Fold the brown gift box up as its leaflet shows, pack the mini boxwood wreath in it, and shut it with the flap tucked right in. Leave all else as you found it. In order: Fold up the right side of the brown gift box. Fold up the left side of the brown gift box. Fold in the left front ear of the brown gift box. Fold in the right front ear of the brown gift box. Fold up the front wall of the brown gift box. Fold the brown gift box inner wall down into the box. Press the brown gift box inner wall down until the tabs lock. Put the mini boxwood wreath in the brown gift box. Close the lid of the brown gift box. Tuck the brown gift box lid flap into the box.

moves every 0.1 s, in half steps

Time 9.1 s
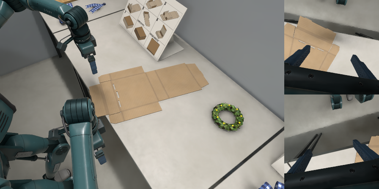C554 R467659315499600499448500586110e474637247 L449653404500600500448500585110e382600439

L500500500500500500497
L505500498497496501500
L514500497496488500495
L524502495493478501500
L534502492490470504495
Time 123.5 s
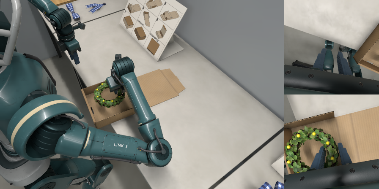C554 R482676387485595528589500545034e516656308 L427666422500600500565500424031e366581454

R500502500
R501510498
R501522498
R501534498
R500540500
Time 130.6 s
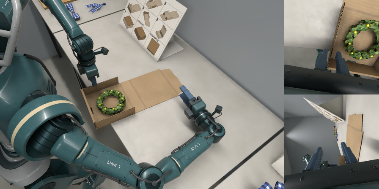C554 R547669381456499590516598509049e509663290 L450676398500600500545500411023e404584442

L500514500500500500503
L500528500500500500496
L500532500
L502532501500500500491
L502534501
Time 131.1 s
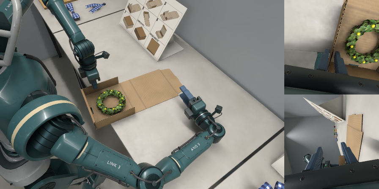C554 R547669381456499590516598509049e509663290 L450683398500600500545500411016e407587442

L502532501
L500518500
hold
L500500500
L500500500501500498484
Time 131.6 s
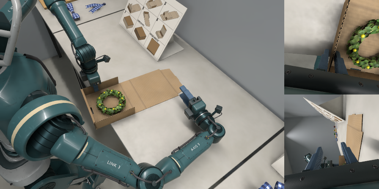C554 R547669381456499590516598509049e509663290 L450687398500600500545500411016e409589442

hold
hold
hold
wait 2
L500498500
L500494500500500497500
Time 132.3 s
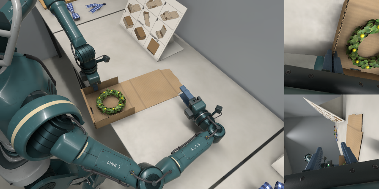C554 R548669381456499590516598509049e509663290 L450687398501600501544500410002e409589442

L500490500501500496500
L502488501503500492500
L504486501504500491500
L504482501506500489500
L505480504504500488500
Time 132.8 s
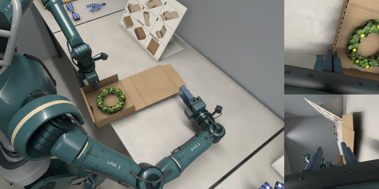C554 R548669381456499590516598509049e509663290 L451684398507600504544500410002e407585441

L508478506504500488500
L510480507505500486500
L510484507504500488500
L510486507504500491500
L511486506504500491500e496482489
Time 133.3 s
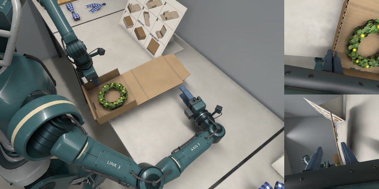C554 R547669381456499590516598509049e509663290 L453679400518598509545500410002e404580439

L508490503
L503494502501500496500
R500500500
hold
hold
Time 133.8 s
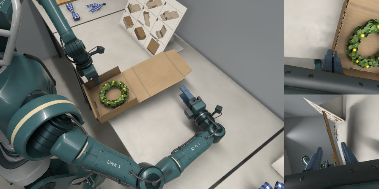C554 R548669381456499590516598509049e509663290 L454677401521597510545500410002e403578438

R494498511500502497495
R486496525501502496485
R481496538504500495500
R477496550504500495490
R473496555
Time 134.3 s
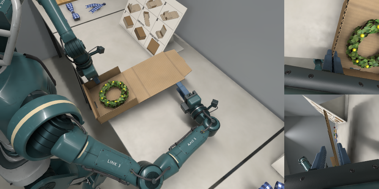C554 R544668389457499590519598510026e509665293 L454678401521597510545500411002e403578438

R473498555500500497492
R473498555
R476498552500500500496
R477500543
R484500531
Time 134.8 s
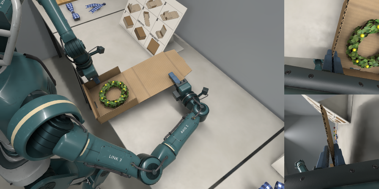C554 R537668403456499590520597510014e509667300 L454678401521597510545500411002e403578438

R491502516
hold
hold
R501500498500500500486
R500500500
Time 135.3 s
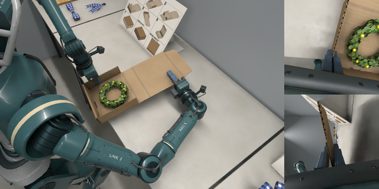C554 R536668405456500590520597510009e509667301 L454678401521597510545500411002e403578438

hold
hold
L502498501
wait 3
R500500500500502497500
R500498500501502496500 L503498500
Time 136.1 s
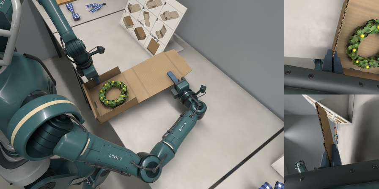C554 R536668405456499590520597511002e509668301 L454678401520597510545500410002e403578439

R500494500500502493500
R498490499502500491500 L503498500500500500500
R497486500504500488500 L504500501
R497482500505502486500 L505500504499500502500
R496478499506502485500 L505500504
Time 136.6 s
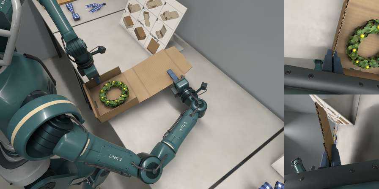C554 R535664405456499590529594515002e509667300 L454678401519598509544499410002e403579439

R494476501508500483500 L506500502499500502500
R493474500510500480500 L506502502499500504500
R493472500511500478500 L509502504
R490470497512500477500 L511502506498500503500
R487468498512500477500 L511504506496500505500
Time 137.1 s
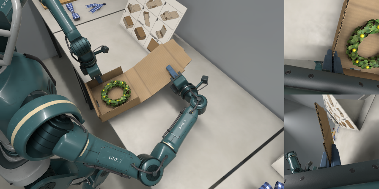C554 R534658405456499590546586523002e509666298 L456678402517598508544500410002e404581440

R485470496511500476500 L514504505
R484470495514500475500 L514504505496500505500
R479472494515500474500 L515506506498498506500
R476472495516498472500 L517506508498498506500
R473476492515498474500 L517506508496500505500
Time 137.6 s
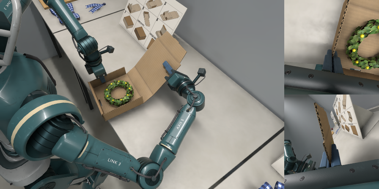C554 R530649403456500590569565533002e509665295 L460680404511599506544500410002e406584441

R472478491515500474500 L515506506498500503500
R468482489515498474500 L515506506498500503500
R468488489515498474500 L515506506498500503500
R467492487514498475500 L514506505496498502500
R464496488514498475500 L514506505496498502500
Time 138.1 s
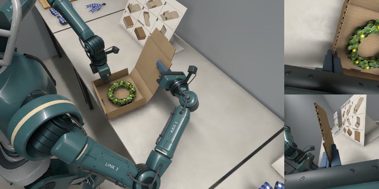C554 R522645400456499590583539540002e507667290 L463682406507600503544500410002e408588442

R465498486514498475500 L514506505496500502500
R464500485512498477500 L512506504497500500500
R465504483511498478500 L510506503497498500500
R466506485510498480500 L509506502499498502500
R468510486509498482500 L507506500
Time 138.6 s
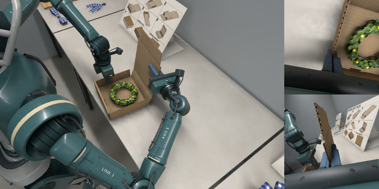C554 R514645395456499590589514544002e502670285 L464685407502600501544500410002e410592443

R470510487508500483500 L506506499498500499500
R471510488505500486500 L504504498497500500500
R474510491504498488500 L504504498
R479508494504498491500 L504502498
R484508495503500492500 L504502498
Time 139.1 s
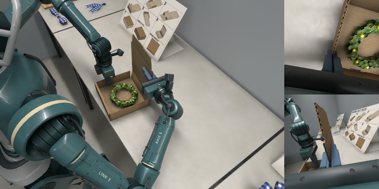C554 R508647393456499590590500544002e498672281 L464687408500600500544500410002e411594443

R488506496501500496500 L504500498498500499500
R491504498
L504498498
R496506502499500502500
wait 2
R500506503499500502500
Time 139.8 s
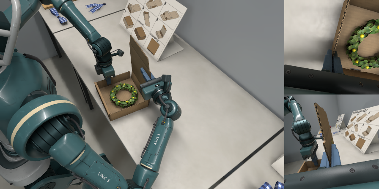C554 R507647392456499590590497544002e498672279 L464687408500600500544500410002e411594443

R502506504500500500500
R504508505501500496500
R505510506502500494500 L504498501
R508510506503500492500
R510512507503500492500 L502500501
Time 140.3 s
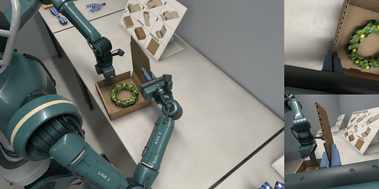C554 R508647393455499589589493545002e498673281 L465687408500600500544500410002e411595443

R508512506503502492500
R506510505 L500500500501500498516
hold
L500500500500500500500
hold
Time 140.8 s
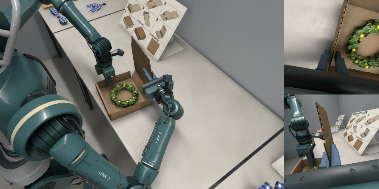C554 R509648393455499589589490544002e498674282 L465687408501600500544500410018e411594443

hold
hold
L500482500
L499462502
L500444503
L499436504500502500503
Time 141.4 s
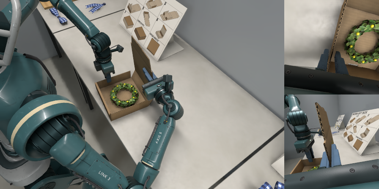C554 R509648393455499589589490544002e498674282 L465680408501600500545500410018e409591444

L498438506500506497500
L494448508496512495495
L492452514494520491500
L494456518494526488495e453488522
L494458521494530488500
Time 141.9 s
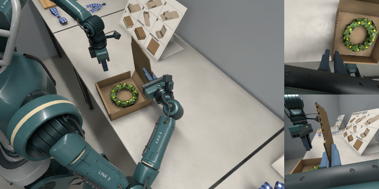C554 R509648393455499590589490544002e498674282 L463665411508600496531494405013e398586448

L496458519492530487497
R499506502501500496500 L496460515494530485500
R496506499502500494500 L498460513494530485500
R492506497503500492500 L502460511492528487500
R489506494506500489500 L506460509493526490500
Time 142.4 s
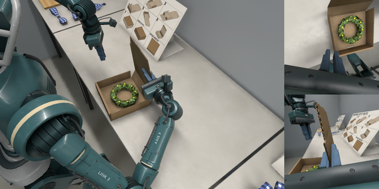C554 R508648393455499589589486544002e497674282 L462653415519597486501486401010e386588454

R486508495506500485500 L511456508494524488500
R485510494508502483500 L514454511494524488496
R483510492508502483500 L515454514494526488500
R483510492508500483500 L516456515494526488494
R486510495505500486500 L520458513496524489500
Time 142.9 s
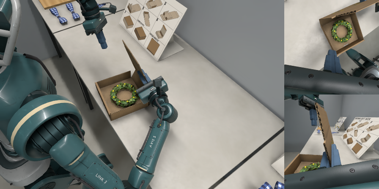C554 R503650391455499590585470542002e493676279 L466641418525594476475482405000e382591457

R489510494504500488500 L520462513496524489500
R492510497504500491500 L522468511494524488500
R496508499502500494500 L523472510494524488500
L526474505494526488500
R500504500 L530476500494526488500
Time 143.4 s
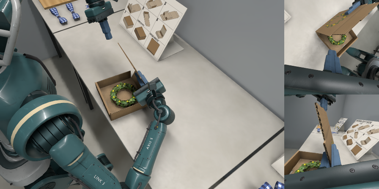C554 R501651390455499589583462541002e491678278 L472632421528589464452481415000e385594458

L538478493494524488500
L541480486494524488500
L543482480494526488500e541504486
L541484476494526488500
L536488469494524488500
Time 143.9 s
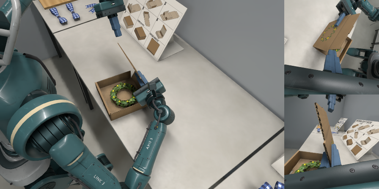C554 R501651390455499589583462541002e491677278 L483626417528584453430483430000e396597455

L533492463494522488500
L532500454496522489500
L531508443496522489500
L529518435496522489500
L530520430496520489500
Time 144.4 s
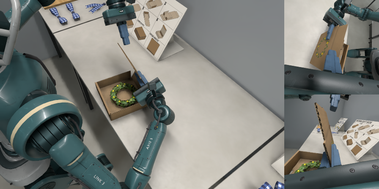C554 R501651390455499589583462541002e491677278 L492627403525579443416489448000e407601450

L524518438496516492500
L518514453496512495500
L509510474
L503504492498502499500
hold
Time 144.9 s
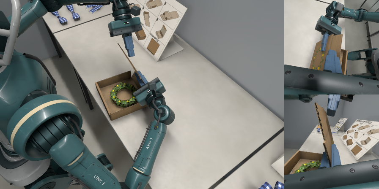C554 R501651390455499589583462541002e491677278 L496630392522576439411491456000e413604446

hold
L496504499
L492510497
L491508496501500498500
L490504493502500497500
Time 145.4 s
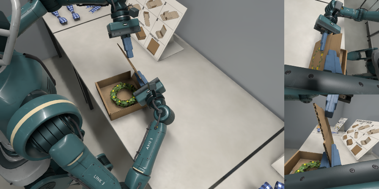C554 R501651390455499589583462541002e491677278 L494632392523576439410492456000e412605448

L489504492502500497500
L486504492501500496500
L483506490501500496500
L481508488502500497500
L483510490502502497500
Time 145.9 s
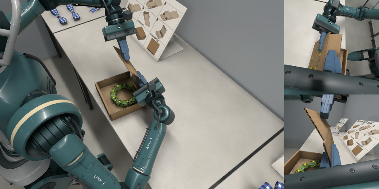C554 R500651389454499589582461542002e491678278 L491633390527576441411497455000e408605450

L483514490501502496500
L484516491502502494500e483496510
L486518492506502492500
L488518493508500486500
L490522493509500482500
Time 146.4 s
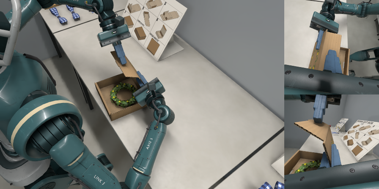C554 R500651389454499589582461542002e491678278 L488637388535576445411508455000e403604453

L494522495509502482500
L495524496510502483500
L497524498510500483500
L500522497509500482500
L503522500509502482500
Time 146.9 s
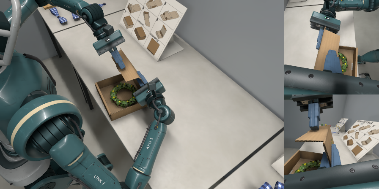C554 R501651390454499589582461542002e491678278 L487641388549572451414529457000e398604456

L504522501510502483500
L506522502510500483500
L506522502510500483500
L508520503509500484500
L508518503507500488500
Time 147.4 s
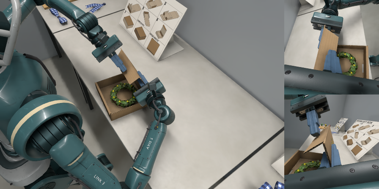C554 R501651390455499589582462542002e491678278 L489645388561567457421547461000e396603457

L506514502505500494500
hold
hold
hold
L503508502502500497500
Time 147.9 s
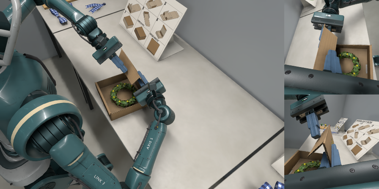C554 R501651390455499589583462541002e491678278 L489647388564565459423551462000e396603457

L506510502505500494500
L508512503506498492500
L506512505505500494500
L505510504502500497500
hold
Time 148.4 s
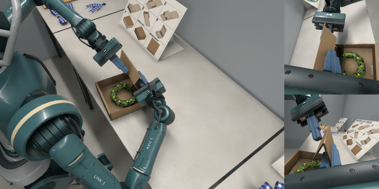C554 R501651390455499589583462541002e491678278 L490648389568562461427558464000e396603457

hold
L502504501
hold
L505506504502500497500
L508508503505500494500e501498498
L509508504504498495500
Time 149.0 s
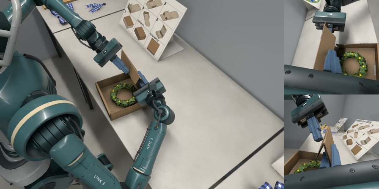C554 R501651390455499589583462541002e491678278 L491648389570560462429561465000e396603457

L506508505
L502504501499500504500
L494500498496500509500
L486490495494500515500
L482482494491498518500
